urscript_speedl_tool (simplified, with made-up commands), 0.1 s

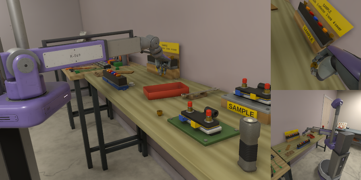R 135 317 1355, 0 100 0, 60 0 80, 15, tips 15 34 121, 24 64 123, 6 64 122, -8 28 65, -17 31 57. Base. Camera 387, -2 29 96, 100 8 0

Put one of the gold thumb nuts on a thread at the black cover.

speedl(in_tool([0.226, -0.035, -0.029, -0.02, 0.01, 0.57]), a=5)
rq_move(254)
set_thumb([0.000, 0.000, 0.000])
set_index([0.000, 0.000, 0.000])
set_middle([0.000, 0.000, 0.000])
set_ring([0.000, 0.000, 0.000])
set_little([0.000, 0.000, 0.000])
set_base([0.000, 0.000, 0.00])
